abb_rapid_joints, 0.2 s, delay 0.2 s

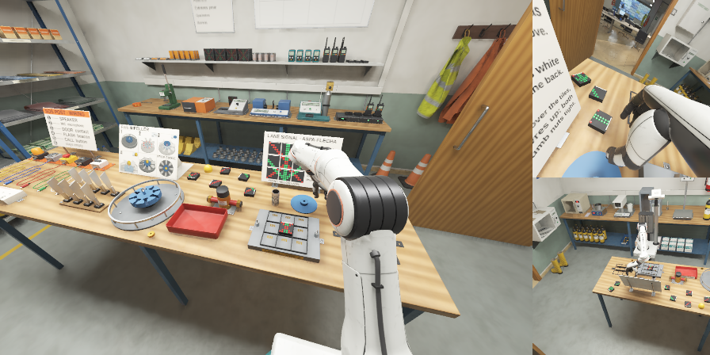R joints -17 32 79 -68 96 99, 703 35 79, 17 -4 -98, -12 -99 2, 47, tips 21 20 177, 21 114 178, 9 62 105, -14 57 94, -31 56 85. Torso joints 453. Base. Camera 28 177 655, 79 18 -59, 23 -97 0
MoveAbsJ [-17.0,32.3,78.8,-68.5,96.4,98.9], vmax, fine, tool0;
g_MoveTo 47.0;
Set_thumb [21.2,19.5,176.7];
Set_index [21.1,113.8,177.7];
Set_middle [8.8,61.7,105.3];
Set_ring [-14.0,57.3,93.6];
Set_little [-30.7,55.6,84.5];
Set_torso [453.4];
Set_base [0.0,0.0,0.0];

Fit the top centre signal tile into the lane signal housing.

MoveAbsJ [-12.6,41.8,66.5,-69.0,99.4,90.8], vmax, fine, tool0;
g_MoveTo 46.9;
Set_thumb [21.2,20.1,176.7];
Set_index [21.1,113.5,177.7];
Set_middle [8.8,62.0,105.3];
Set_little [-30.4,55.6,84.7];
Set_base [0.2,0.0,0.0];
